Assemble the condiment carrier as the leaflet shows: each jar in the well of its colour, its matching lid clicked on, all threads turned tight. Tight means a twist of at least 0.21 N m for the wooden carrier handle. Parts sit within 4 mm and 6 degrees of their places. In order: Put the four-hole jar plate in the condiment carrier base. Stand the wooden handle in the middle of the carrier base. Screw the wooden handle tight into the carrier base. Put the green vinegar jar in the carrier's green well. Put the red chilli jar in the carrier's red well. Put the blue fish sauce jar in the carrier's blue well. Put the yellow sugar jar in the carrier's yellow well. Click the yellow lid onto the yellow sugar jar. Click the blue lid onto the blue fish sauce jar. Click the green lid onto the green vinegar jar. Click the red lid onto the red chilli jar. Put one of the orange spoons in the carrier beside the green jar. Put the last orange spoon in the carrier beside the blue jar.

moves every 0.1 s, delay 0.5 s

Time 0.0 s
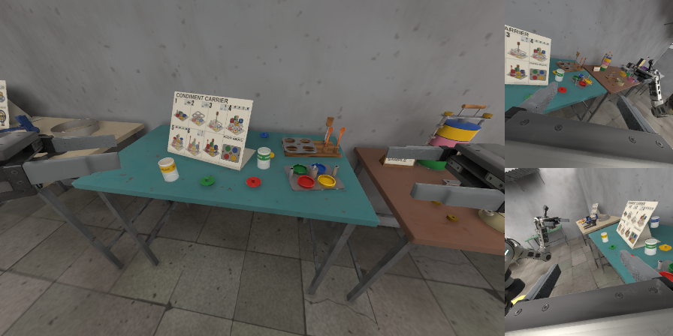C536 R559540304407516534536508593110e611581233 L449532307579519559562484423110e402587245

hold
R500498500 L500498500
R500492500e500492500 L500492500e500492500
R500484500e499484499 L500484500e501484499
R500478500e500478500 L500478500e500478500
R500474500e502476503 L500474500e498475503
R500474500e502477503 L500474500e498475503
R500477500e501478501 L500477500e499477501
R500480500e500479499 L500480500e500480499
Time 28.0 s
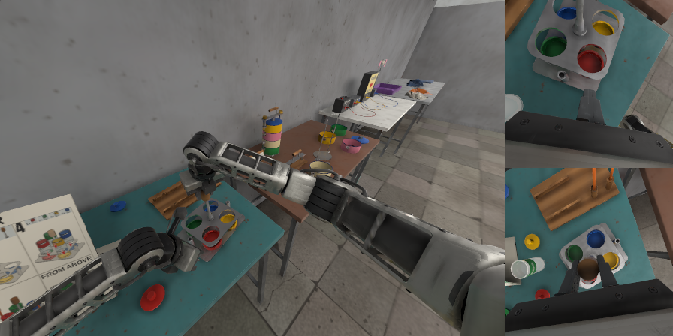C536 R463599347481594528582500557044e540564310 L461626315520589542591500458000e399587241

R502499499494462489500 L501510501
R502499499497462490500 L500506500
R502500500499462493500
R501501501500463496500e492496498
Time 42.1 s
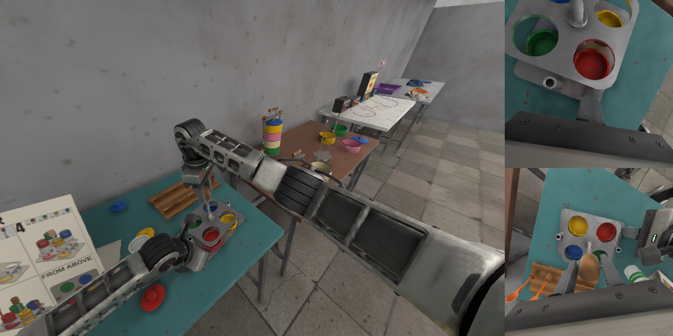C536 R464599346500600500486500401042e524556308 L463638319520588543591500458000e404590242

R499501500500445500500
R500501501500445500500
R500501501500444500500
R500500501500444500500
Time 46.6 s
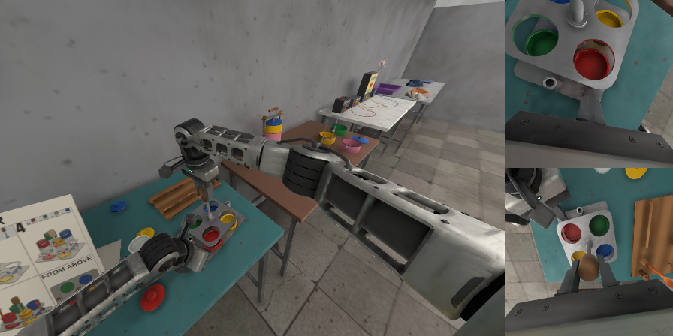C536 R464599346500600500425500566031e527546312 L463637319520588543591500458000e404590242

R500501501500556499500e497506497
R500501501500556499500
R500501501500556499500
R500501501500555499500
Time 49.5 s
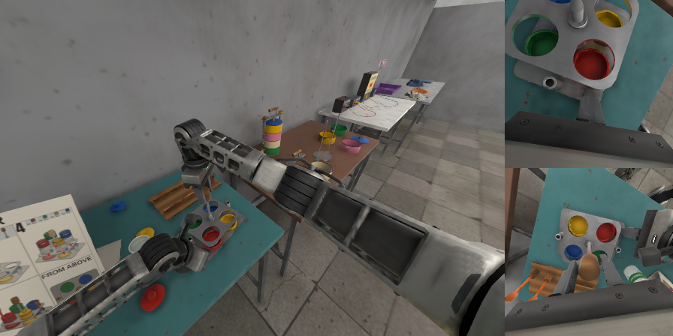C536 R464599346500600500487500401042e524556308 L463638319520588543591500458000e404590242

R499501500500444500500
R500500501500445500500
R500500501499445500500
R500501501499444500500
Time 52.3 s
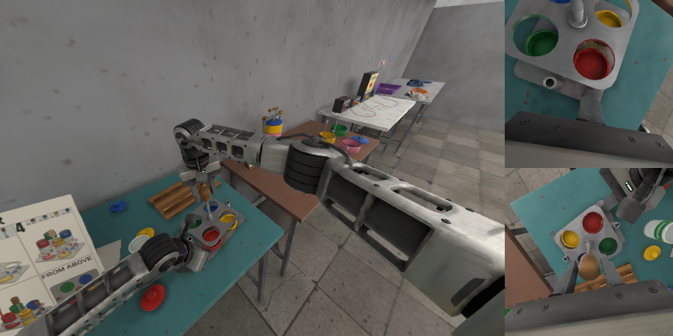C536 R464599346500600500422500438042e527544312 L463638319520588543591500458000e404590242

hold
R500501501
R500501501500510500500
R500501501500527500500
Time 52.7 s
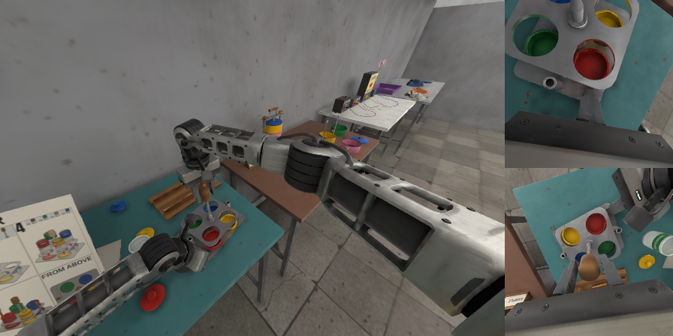C536 R464599346500600500427500431042e527544312 L463638319520588543591500458000e404590242

R500501501500542500500e500506499
R500501501500551500500
R500501501500555500500
R500501501500556500500
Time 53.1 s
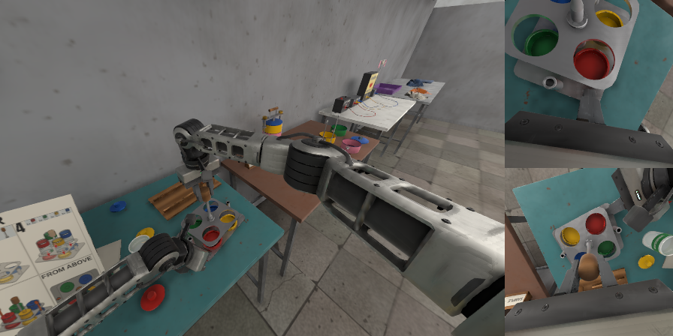C536 R464599346500600500426500432031e527544312 L463638319520588543591500458000e404590242

R500501501500556500500
R500501501500555500500
R500501501500555499500
R500501501500556499500
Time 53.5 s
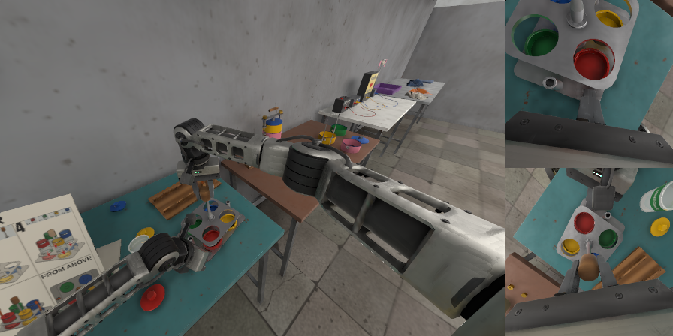C536 R464599346500600500401500490031e527545312 L463637319520588543591500458000e404590242

R500501501500556499500
R500501501500556499500e499506497
R500501501500556499500
R500501501500556499500
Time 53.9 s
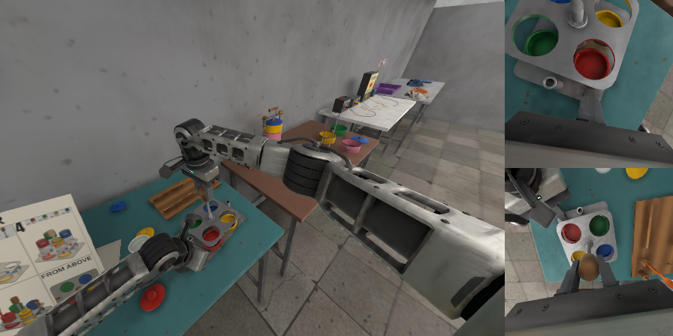C536 R464599346500600500425500566031e527546312 L463637319520588543591500458000e404590242

R500501501500556499500
R500501501500555499500
R500501501500555499500
R500501501500556499500
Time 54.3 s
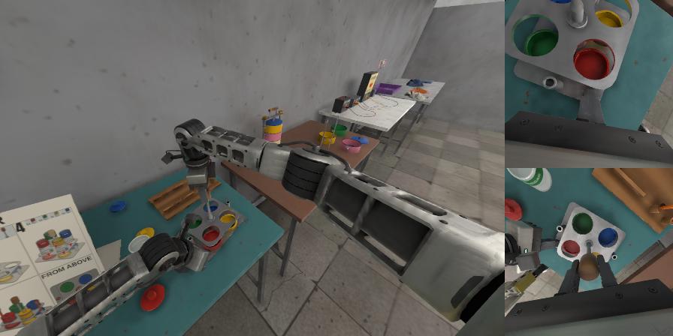C536 R464600346500600500498500600031e527548311 L463638319520588543591500458000e404590242

R500501501500556499500
R500501501500556499500e496505497
R500501501499556499500
R500501501499556500500
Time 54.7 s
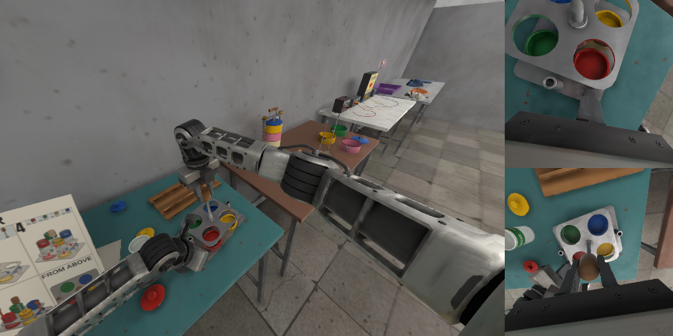C536 R464600346500600500572500570031e527550311 L463638319520588543591500458000e404590242

R500501501500556500500
R500501501500555500500
R500501501500555500500e496506497
R500501501500556500500
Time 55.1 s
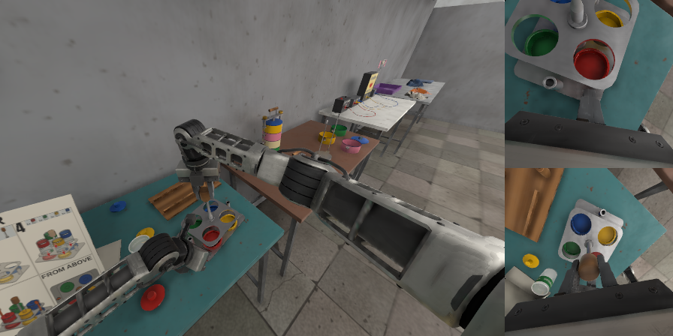C536 R464600346500600500600500494031e526551310 L463637319520588543591500458000e404590242

R500501501500554500500
R500501501500549500500
R500501501500536500500
R500500501500517500500
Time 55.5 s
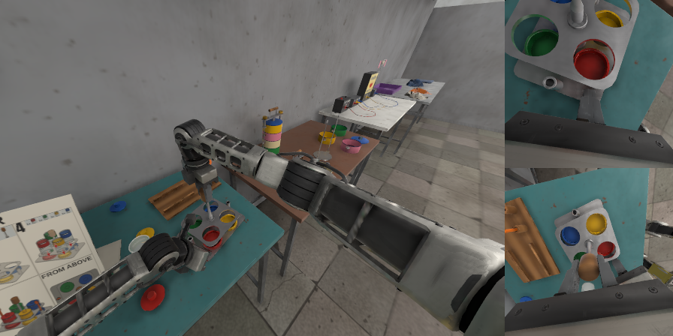C536 R464600346500600500564500423031e525553309 L463637319520588543591500458000e404590242

hold
hold
R500500501500500500511
hold
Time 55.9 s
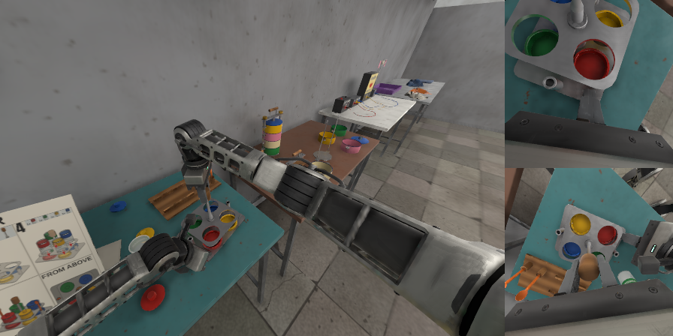C536 R464600346500600500494500400031e524555308 L463638319520588543591500458000e404590242

R500501501500497500500
R500501500499482500500
R500501500499466500500
R499500500500456500500
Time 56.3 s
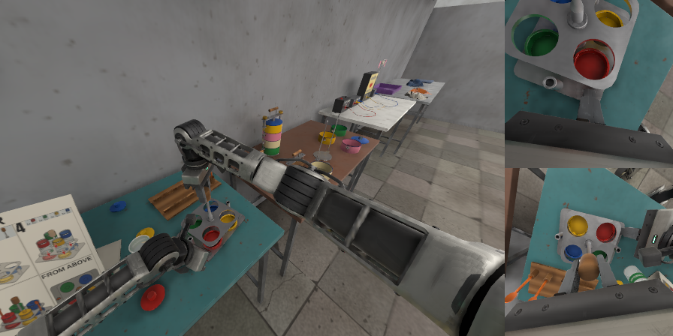C536 R464600346500600500486500401036e524556308 L463638319520588543591500458000e404590242

R500500501500451500500
R500500501500448500500
R500501501500448500500e501499501
R499501500500448500500
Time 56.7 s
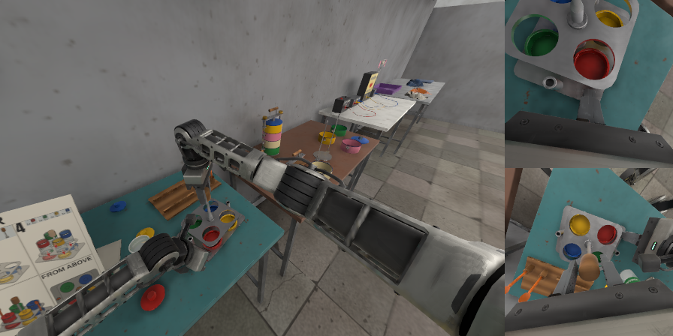C536 R464600346500600499504499400042e524555308 L463638319520588543591500458000e404590242

R499501500499448500500
R500500501499448500500
R500500501500448500500
R500500500500448501500
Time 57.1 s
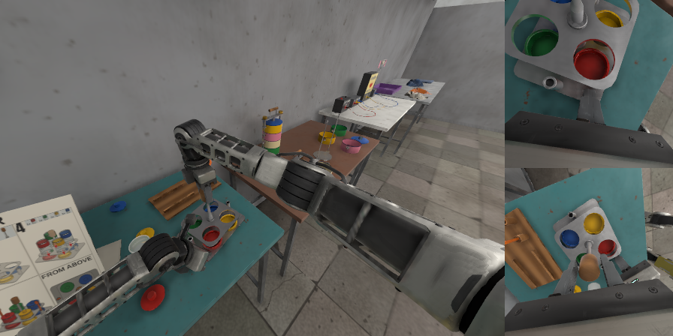C536 R464600346501600500569500428042e525553309 L463638319520588543591500458000e404590242

R500500500500448501500
R500501501500448500500
R500501501500448500500
R500501501499448500500
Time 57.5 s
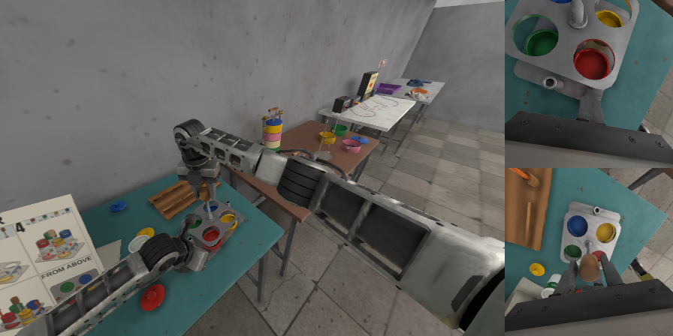C536 R464600346501600500600499497042e525551310 L463637319520588543591500458000e404590242

R500500501499448500500
R499500500500447500500
R500500500500447500500e501500500
R500501501500448500500
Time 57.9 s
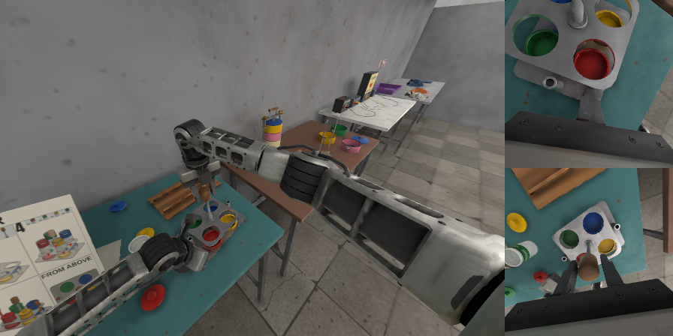C536 R464600346500600500574500567042e526550311 L463637319520588543591500458000e404590242

R499501500500448500500
R500500501500448500500
R500500501499448500500
R500501501499448500500
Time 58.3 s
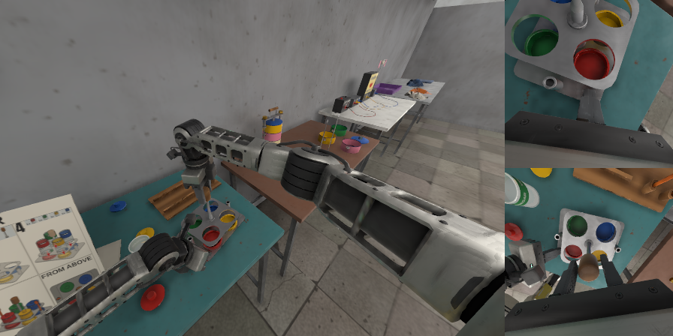C536 R464600346501600500505500600042e527548311 L463637319520588543591500458000e404590242

R499501500500448500500
R500500500500448500500
R500500501499449500500
R500501501499452500500
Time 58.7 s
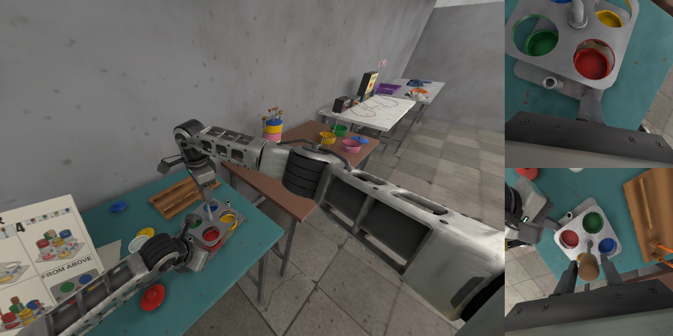C536 R464600346501600500434500575042e527547311 L463637319520588543591500458000e404590242

R500501500500459500500
R500500501500475500500
R500500501
hold
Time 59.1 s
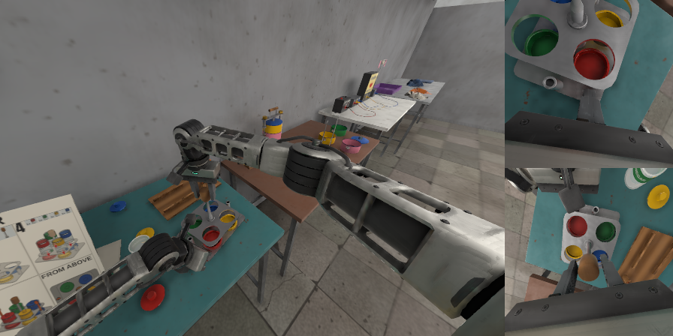C536 R464600346500600500400500508042e527545312 L463637319520588543591500458000e404590242

R500501500500500500500
hold
R500501501500500500480
hold
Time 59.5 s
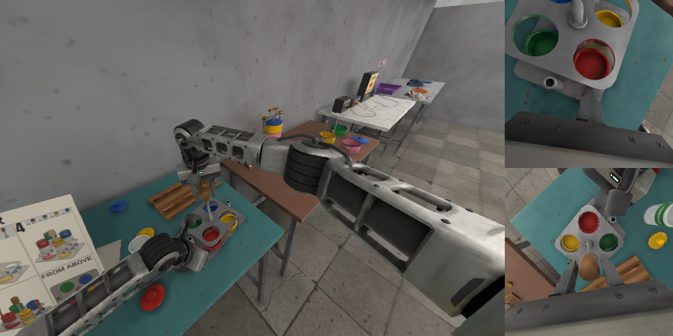C536 R464600346500600500408500460042e527544312 L463637319520588543591500458000e404590242

hold
hold
R500500500500503500500
R500500500500518500500
R500500500500534500500
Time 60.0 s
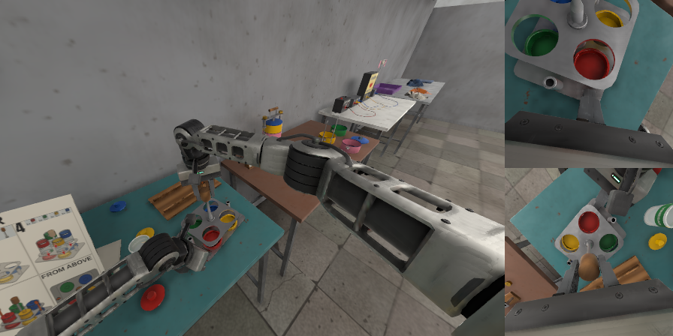C536 R464600346500600500408500460031e527544312 L463637319520588543591500458000e404590242

R500500500500545500500e499505499
R500500500500550500500
R500500500500552500500
R500500500500553500500
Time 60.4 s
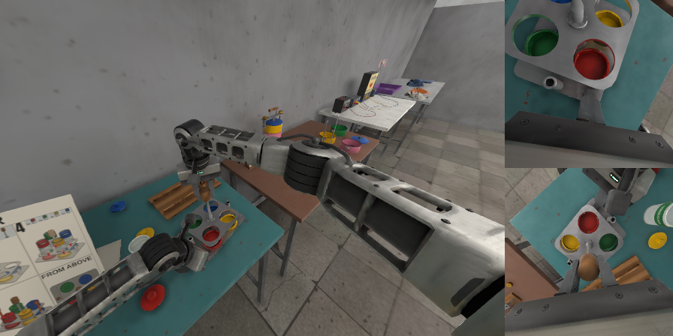C536 R464600346500600500407500464031e527544312 L463637319520588543591500458000e404590242

R499500501500553500500
R499500501500553500500
R499500501500553500500
R499500501500553499500
